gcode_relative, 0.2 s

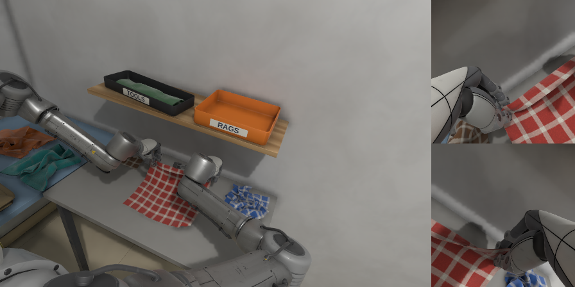R 729 -136 101, 22 0 -97, 97 0 22, 0, tips 17 43 135, 27 54 136, 6 52 135, -11 52 131. L 712 102 87, 23 0 -97, -97 0 -23, 0, tips 18 -45 133, 26 -59 135, 6 -59 136, -11 -53 132. Base. Camera 62 -352 752, 78 25 -57, 38 -91 13

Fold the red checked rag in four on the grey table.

T1 G91 G1 X9.0 Y-0.2 Z0.0 A-0.1 B-0.8 C0.0 S0.0
T2 G91 G1 X4.4 Y-0.1 Z0.0 A-0.1 B-0.8 C0.0 S0.0
